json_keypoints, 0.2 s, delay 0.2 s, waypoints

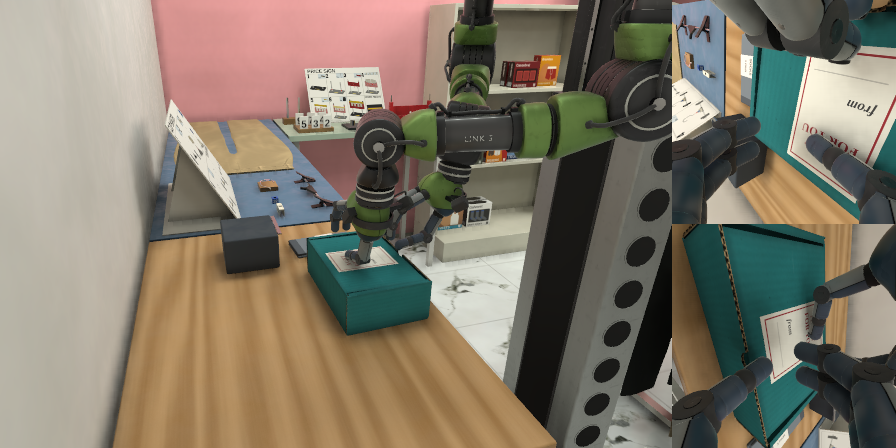R 322 12 108, 75 7 -66, 66 5 75, 18, tips 0 -18 146, 12 17 147, -12 17 146. L 416 4 108, 13 -69 -71, -12 70 -70, 39, tips 0 28 145, 12 -28 147, -12 -28 146. Base. Camera 610 748 464, -21 -90 -39, -97 23 0
{"right": {"points": [231.7, 3.8, 186.9, 309.1, 10.8, 93.5, 334.1, 12.9, 122.2], "thumb": [0.0, -18.3, 145.7], "index": [11.5, 17.1, 146.6], "middle": [-11.5, 16.9, 146.4]}, "left": {"points": [399.6, 87.0, 193.0, 412.1, 24.6, 87.1, 419.4, -16.4, 128.3], "thumb": [0.0, 27.6, 145.4], "index": [11.5, -27.9, 146.6], "middle": [-11.5, -28.2, 146.4]}, "base": [0.0, 0.0, 0.000]}

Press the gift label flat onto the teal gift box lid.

{"right": {"points": [217.8, -9.7, 191.4, 294.8, -2.0, 97.5, 320.6, -0.1, 127.0], "thumb": [0.0, -18.0, 144.9], "index": [11.5, 17.2, 146.5], "middle": [-11.5, 16.2, 146.2]}, "left": {"points": [397.4, 87.7, 186.6, 405.9, 35.6, 70.1, 416.6, -26.5, 132.3], "thumb": [0.0, 57.6, 146.4], "index": [11.5, -28.0, 146.5], "middle": [-11.5, -28.3, 146.2]}, "base": [0.3, -0.7, 0.000]}
